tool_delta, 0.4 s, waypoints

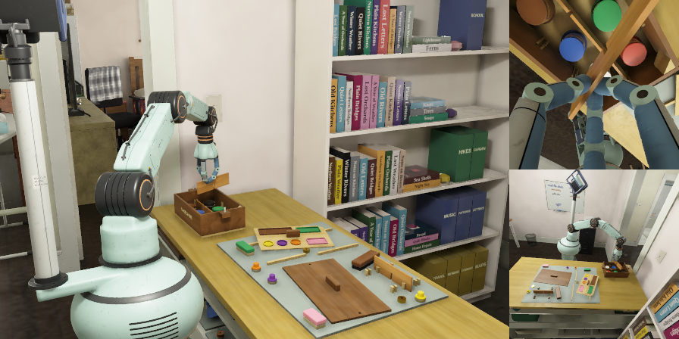R -186 599 1935, 1 100 1, 74 -1 -67, 1, tips 0 -11 147, 6 4 145, -5 4 146. Base. Camera 1586, 0 28 96, 100 1 0

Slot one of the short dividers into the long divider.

R499438526501499510509t500518490i481488485m519486485 B500500500
